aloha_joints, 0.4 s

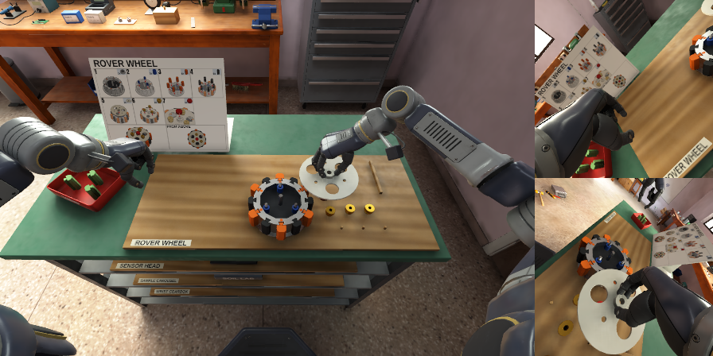R joints 44 75 -84 70 107 -74 -66, 532 -169 120, 0 -1 -100, 6 100 -1, 21, tips 14 28 124, 24 63 126, 6 64 126, -10 43 56, -22 42 51. L joints 79 82 -89 109 72 -57 17, 474 296 173, 0 0 -100, -96 26 0, 17, tips 15 -25 124, 15 -69 126, 6 -43 74, -10 -40 66, -21 -39 59. Torso joints 603. Base. Head 0 52. Camera 109 0 637, 61 0 -79, 0 -100 0
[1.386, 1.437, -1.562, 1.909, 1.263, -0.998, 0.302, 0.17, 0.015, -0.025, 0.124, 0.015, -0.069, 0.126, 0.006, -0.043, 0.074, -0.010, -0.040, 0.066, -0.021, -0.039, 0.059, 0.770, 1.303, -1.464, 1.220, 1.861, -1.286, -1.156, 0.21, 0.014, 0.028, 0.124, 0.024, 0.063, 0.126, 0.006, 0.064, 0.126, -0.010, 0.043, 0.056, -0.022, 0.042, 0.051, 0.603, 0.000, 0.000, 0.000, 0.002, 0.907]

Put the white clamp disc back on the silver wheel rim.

[1.386, 1.437, -1.561, 1.909, 1.263, -0.998, 0.302, 0.17, 0.014, -0.025, 0.124, 0.015, -0.069, 0.126, 0.006, -0.043, 0.075, -0.010, -0.041, 0.066, -0.021, -0.039, 0.060, 0.697, 1.306, -1.513, 1.447, 1.779, -1.138, -0.863, 0.06, 0.016, 0.050, 0.117, 0.022, 0.052, 0.122, 0.006, 0.053, 0.120, -0.011, 0.043, 0.056, -0.022, 0.042, 0.050, 0.603, 0.000, 0.000, 0.000, 0.003, 0.907]
